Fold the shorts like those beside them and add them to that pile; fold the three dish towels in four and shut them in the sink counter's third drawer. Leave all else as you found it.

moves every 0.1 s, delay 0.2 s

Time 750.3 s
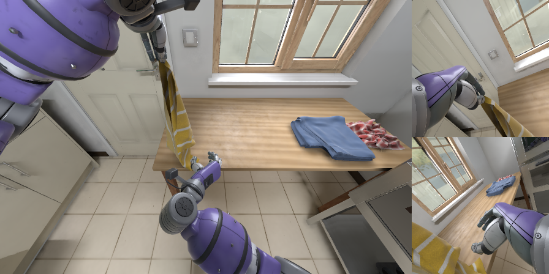C546 R492606323474538589596500528042t515519624i521575626m504575626r487575622e544610241 L470531353495593537524537410000t514456622i520442625m504445625r488449621e414532297 E500546

R495503498
hold
hold
hold
hold
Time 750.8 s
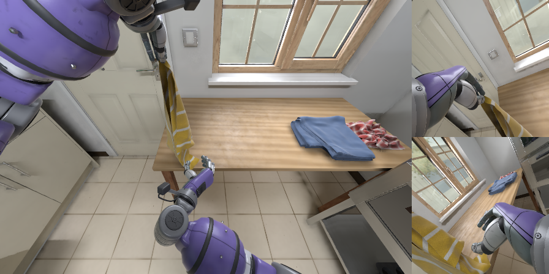C546 R490608323473534590596500529042t515519624i521575626m504575626r487575622e543610240 L470531353495593537524537410000t514456622i520442625m504445625r488449621e414532297 E500546

hold
R501500501
hold
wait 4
R499501498500501499500 L499501499500496501500e500493500
R498502496 L498502497500492501500e501487500
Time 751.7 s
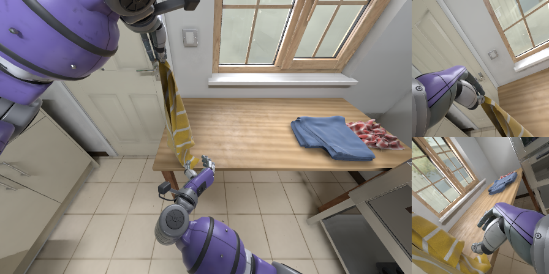C546 R490608323473534590596500529042t515519624i521575626m504575626r487575622e543610240 L470531353495593537524537410000t514456622i520442625m504445625r488449621e414532297 E500546

R497502496500502500500 L497502495500491501500e502485500
R498502496 L497502495499491500500e503484500
R498502496500502500500 L497502496499491500500e504483500
R498502496500502500500 L497501496500490501500e503480499
R497502496500502500500 L498501495500490501500e502475497
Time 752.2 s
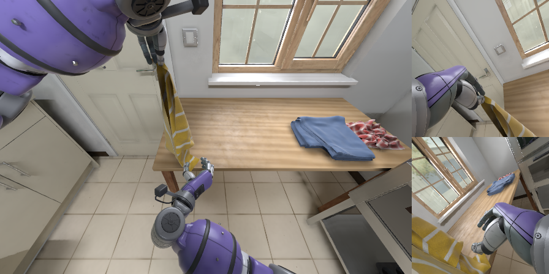C546 R489609321476534591597499526042t515519624i521575626m504575626r487575622e541610239 L468532351489593535537536415000t514456622i520442625m504445625r488449621e415524296 E500546

R497502496500502500500 L498502495499491501500e504472496
R498502496500502500500 L498501496499491500500e504472495
R498502496e498500501 L497502496499491500500e506473495
R498502496500502500500e499500504 L497501496499490501500e507475495
R498502496e499499506 L498502496499490501500e509476495
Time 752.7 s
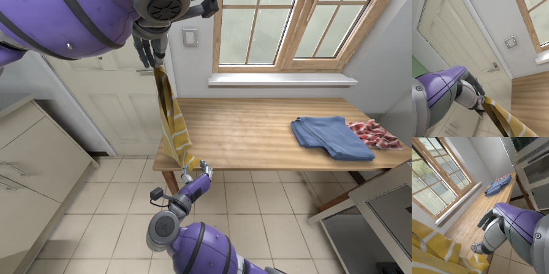C546 R488610319479534592597500523042t515519624i521575626m504575626r487575622e539610239 L467533349482593532551536422000t514456622i520442625m504445625r488449621e417511294 E500546

R498502496500502500500e499499506 L498501496500491501500e509478495
R498502496e498499506 L497501496500491500500e509480495
R497502496499502500500e498499506 L497502495499491500500e510482496
R497501496e498498506 L497501495499490501500e511482496
R498502496500502500500e498498506 L497502496500490501500e513483496
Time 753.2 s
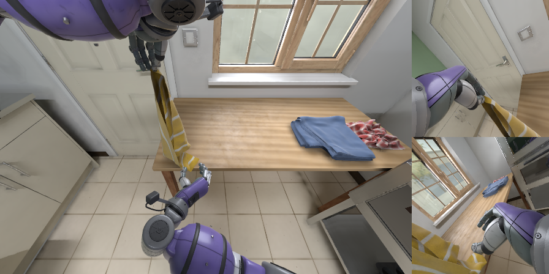C546 R487611317482534592598500519042t515519624i521575626m504575626r487575622e538609242 L465534346476593527564536432000t514456622i520442625m504444625r488449621e421499292 E500546

R498502497500502500500e498499505 L498501497500491501500e511486496
Re498499503 L499501498
hold
hold
R500501499
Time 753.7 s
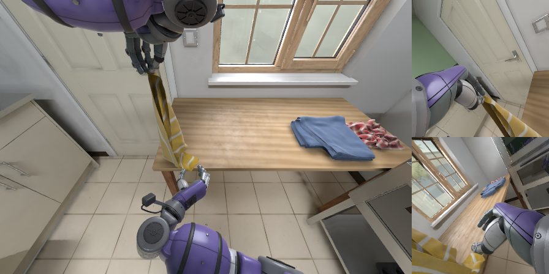C546 R486611315484534593599500517042t515519624i521575626m504575626r487575622e537609244 L464535345471593524571537440000t514456622i520442625m504444625r488449621e426494291 E500546

hold
hold
hold
L501500499
hold
hold
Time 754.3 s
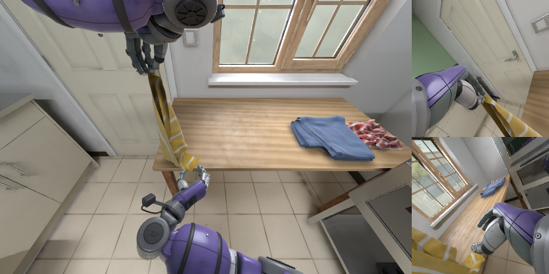C546 R486612315484534593599500517042t515519624i521575626m504575626r487575622e537609244 L464535345471593524571537440000t514456622i520442625m504444625r488449621e426494291 E500546

hold
hold
hold
hold
hold
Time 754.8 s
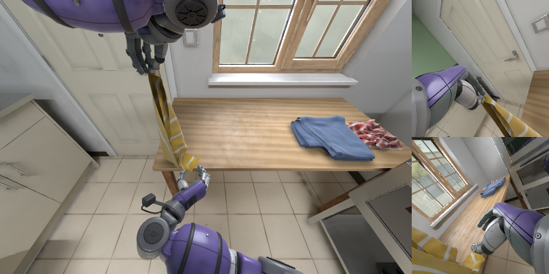C546 R486612315484534593599500517042t515519624i521575626m504575626r487575622e537609244 L464535345471593524571537440000t514456622i520442625m504444625r488449621e426494291 E500546

R499501497500501500500e499500503 L500501497500505499500e494494493
R498502495500502500500e498499504 L499503494500510499500e488488487
R497503494e497498505 L498503492500512499500e485487484
R497503495500502500500e497498505 L499503492500513498500e484489484
R497503495500502500500e497499505 L500503492500513498500e482495486
R497503495500502500500t500501500i500499500m500499500e496499504 L499503492500513499500
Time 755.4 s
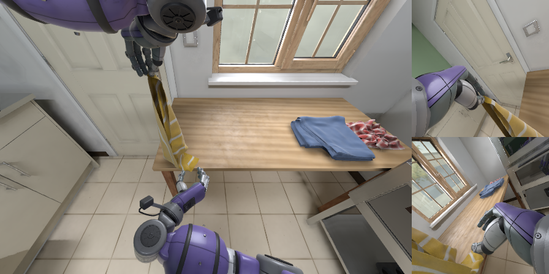C546 R486613313486534593599499515042t515519624i521575626m504575626r487575622e536608246 L464536342476593528562536431000t514456622i520442625m504444625r488449621e420489285 E500546

R497503495500502500500e496499501 L499503493500513499500
R497502495500502500500 L499503493500513499500
R498503494500502500500 L499503493500513498500
R498503494500502500500r500499500 L499504492499513498500
R497503495500502500500 L499504492500513499500
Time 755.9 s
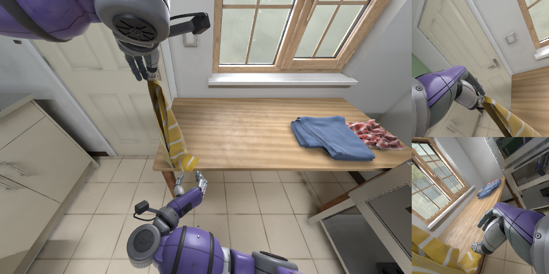C546 R484614310490534593599500511040t515519624i521574626m504574626r487575622e534608246 L464538338485593532545535418000t514456622i520442625m504445625r488449621e410491279 E500546

R497503495 L499503493500513499500
R497503495500502500500 L499503493500513498500
R497503494t500501500i500499500 L499503493500513498500
R497503495500502500500 L499504493500513499500
R498503495500502500500 L499504493500513499500
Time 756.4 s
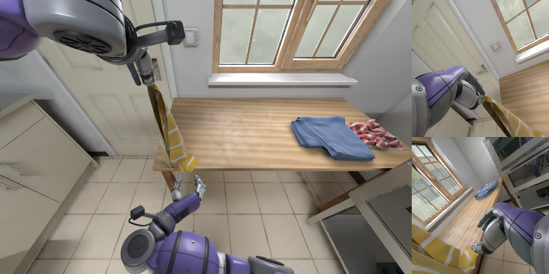C546 R483615308493534594600500508040t515519624i521574626m504574626r487574622e531608244 L464540335496594534525534409000t515456622i520442625m504445625r488449621e398497273 E500546

R498503495500502500500e494500492 L499503493500513499500e481511484
R497503494500502500500m500499500e493500490 L499503493500513498500e482511483
R497503494500502500500e493500492 L499503493500513498500
R498503495e495500494 L499503494500512499500i499518493
R499502497500501500500 L499502496500507499500
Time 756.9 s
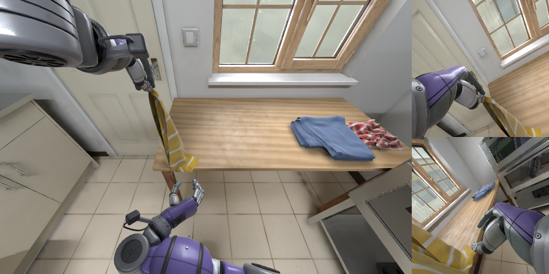C546 R482617305496534594600500504039t515520624i521573626m504574626r487574622e528608240 L464542331506594534503534406000t515454621i521442625m504451622r488449621e389503265 E500546

Lt504480490
Lm500502499r500501500
L500500500499500500500
L500500500t504479490
hold
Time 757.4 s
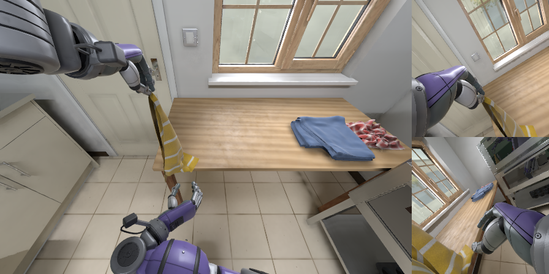C546 R481618304497534594600500503038t515520624i521573626m504573625r487574622e527608239 L464542329510594534495534406000t514454621i520441625m504451622r488449621e386506263 E500546

hold
Li500519492
hold
hold
hold
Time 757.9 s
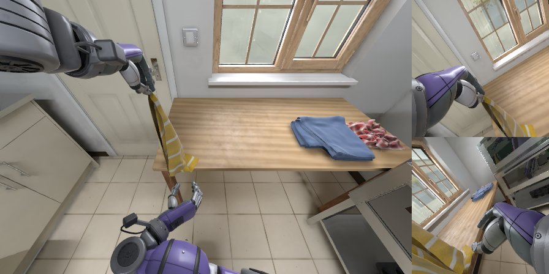C546 R481618304497534594600500503038t515520624i521573626m504573625r487574622e527608239 L464542329510594533495534406000t515453622i520441626m504451622r488449621e386506263 E500546

hold
hold
hold
hold
hold
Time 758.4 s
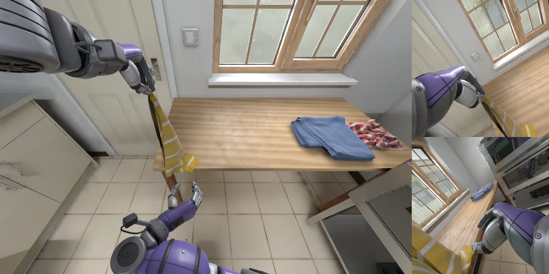C546 R481618304497534594600500503038t515520624i521573626m504573625r487574622e527608239 L464542329510594533495534406000t515453622i520441626m504451622r488449621e386506263 E500546

hold
hold
hold
hold
hold
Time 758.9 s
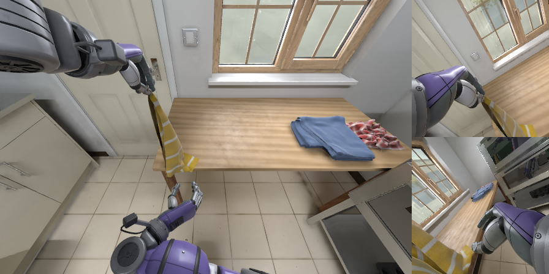C546 R481618304497534594600500503038t515520624i521573626m504573625r487574622e527608239 L464542329510594533495534406000t515453622i520441626m504451622r488449621e386506263 E500546

hold
hold
hold
hold
hold
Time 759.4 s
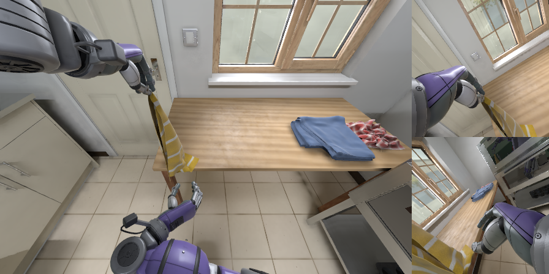C546 R481618304497534594600500503038t515520624i521573626m504573625r487574622e527608239 L464542329510594533495534406000t515453622i520441626m504451622r488449621e386506263 E500546

hold
hold
hold
hold
hold
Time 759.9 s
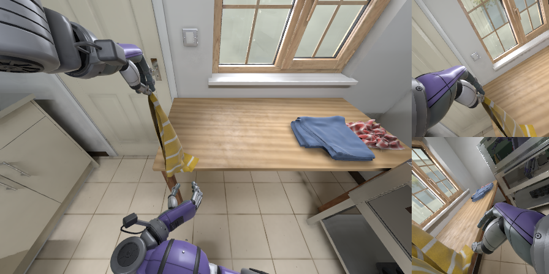C546 R481618304497534594600500503038t515520624i521573626m504573625r487574622e527608239 L464542329510594533495534406000t515453622i520441626m504451622r488449621e386506263 E500546

hold
hold
R495503503498496500500
R490507505497492500500
R488508506497491499500
R488508506498491499500
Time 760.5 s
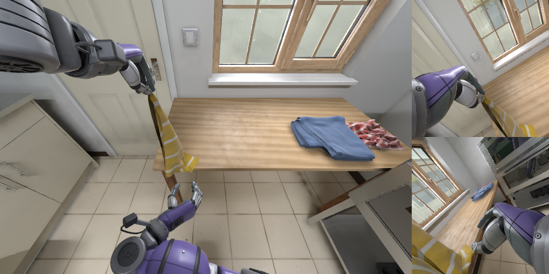C546 R480619304494535593600500507038t515520624i521573626m504573625r487574622e527608239 L464542329510594533495534406000t515453622i520441626m504451622r488449621e386506263 E500546

R489508506498490500500
R489508505497490500500
R488508506497490499500
R488508506497490499500e506499512
R489508506497490499500e507498517
